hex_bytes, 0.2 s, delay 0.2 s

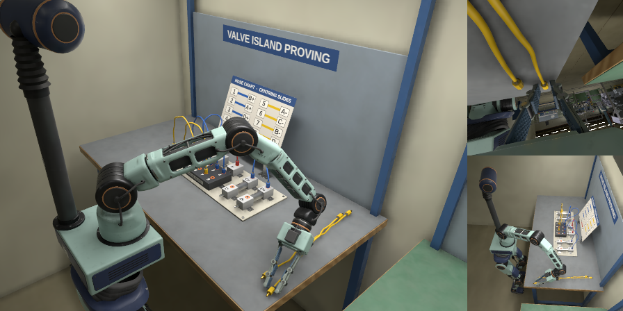R 137 875 787, -46 64 -62, 81 1 -59, 27. Base. Camera 899, 1 48 88, 100 -2 0

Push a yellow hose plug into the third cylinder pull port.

7FA7FC801800800800FFF800800800
